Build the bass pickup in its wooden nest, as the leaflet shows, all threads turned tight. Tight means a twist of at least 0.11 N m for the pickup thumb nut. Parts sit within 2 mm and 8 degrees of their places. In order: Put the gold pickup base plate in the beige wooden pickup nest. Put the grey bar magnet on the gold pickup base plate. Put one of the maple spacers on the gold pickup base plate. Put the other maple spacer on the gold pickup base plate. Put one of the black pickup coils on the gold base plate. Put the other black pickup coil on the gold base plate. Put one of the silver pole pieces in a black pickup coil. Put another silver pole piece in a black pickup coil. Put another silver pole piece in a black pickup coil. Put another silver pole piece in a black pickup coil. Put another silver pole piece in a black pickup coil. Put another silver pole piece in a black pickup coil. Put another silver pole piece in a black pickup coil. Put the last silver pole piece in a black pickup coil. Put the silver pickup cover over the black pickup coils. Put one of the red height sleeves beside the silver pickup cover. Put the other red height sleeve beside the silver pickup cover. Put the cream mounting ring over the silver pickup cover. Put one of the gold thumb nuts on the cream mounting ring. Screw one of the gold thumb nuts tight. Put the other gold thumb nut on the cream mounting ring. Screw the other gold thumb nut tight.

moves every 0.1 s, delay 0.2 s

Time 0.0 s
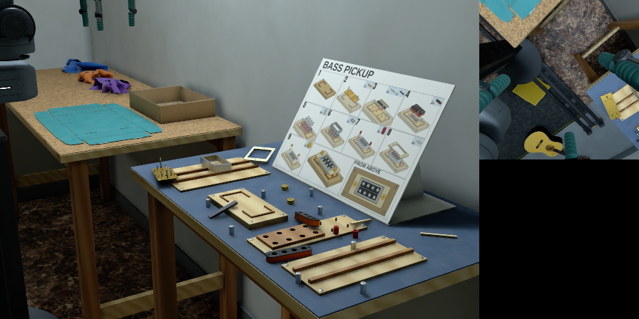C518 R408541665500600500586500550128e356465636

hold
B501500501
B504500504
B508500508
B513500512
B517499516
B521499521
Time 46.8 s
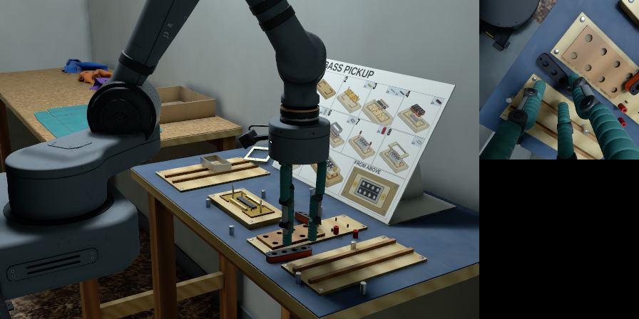C518 R520612490499600501464499593039e483492489

R500512500
R500508500499500499492
R500504500
R499501500500500500500
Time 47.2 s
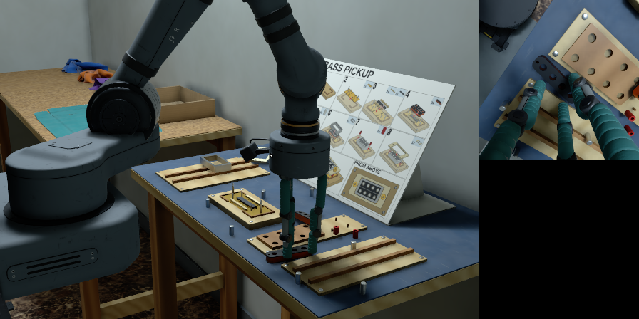C518 R520618490499600501465499593039e488495489

R500500500500500500495
hold
hold
R500499500
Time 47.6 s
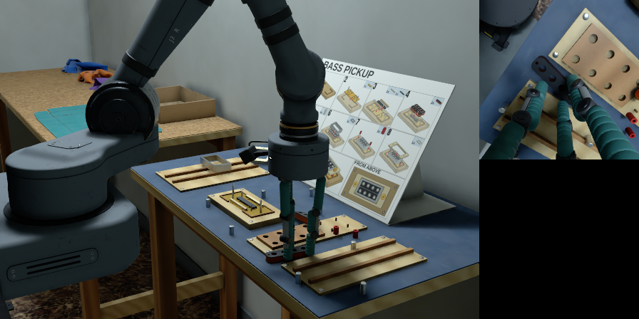C518 R520619491500600500464500593033e488495489

R500491500
R499481501500501500500
R497469505500505500500
R493463512500511501500
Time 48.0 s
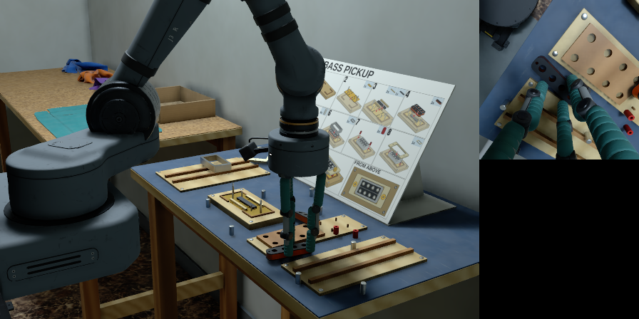C518 R520616491500600500465500594032e487495489

R487474525500520501500
R483490536500529500500
R481499542500533500500
R480500543500534500500
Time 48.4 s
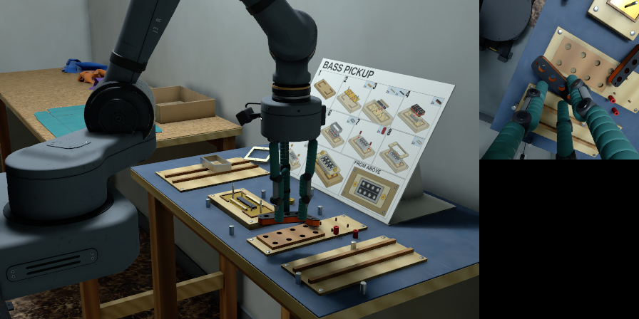C518 R516604498500600500487500599032e475489491

R480500541501534500500
R480500541501534500500
R480500541501534500500
R480500541501534500500
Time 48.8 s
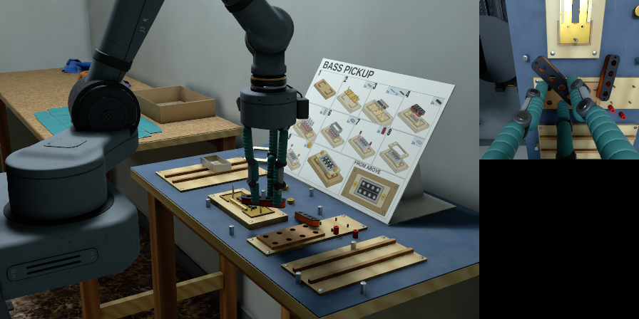C518 R508604517500600500538500593032e468490501

R481499539501532500500
R484500534500529500500
R488507525500522500500
R493514516501513500500
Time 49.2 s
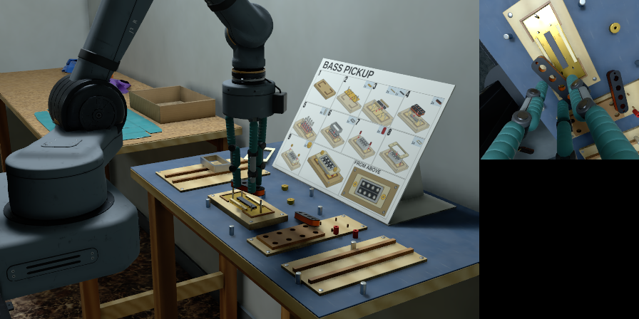C518 R499604534499600500577501564032e462492509

R497515507501506500500
R499513501
R500508499
hold
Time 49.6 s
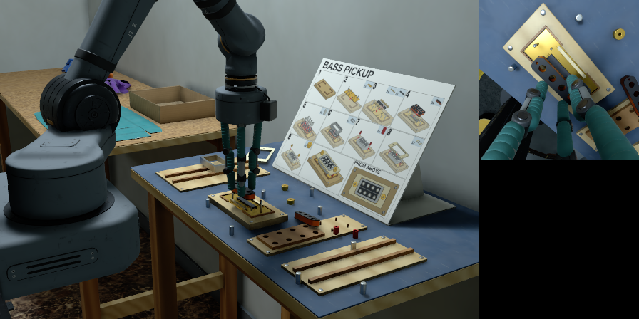C518 R497609540499600500587501549032e462495515

hold
R500499500
R500500500
R500502500
R500504500500501500500
